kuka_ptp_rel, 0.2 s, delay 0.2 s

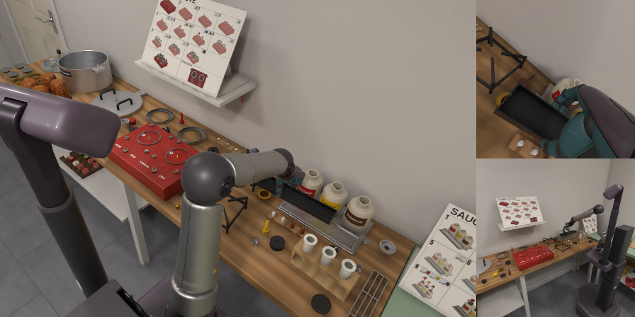R joints -23 19 -17 101 8 25 -3, 582 90 138, -1 0 -100, 100 9 -1, 53, tips 15 13 124, 23 81 125, 6 81 125, -10 43 56, -22 42 51. Torso joints 616. Base. Camera -149 -268 942, 60 47 -65, 65 -76 5

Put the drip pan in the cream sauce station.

PTP_REL {A1 4.13, A2 3.23, A3 1.60, A4 -2.49, A5 1.94, A6 -0.28, A7 -2.71}
GRIP(38.9)
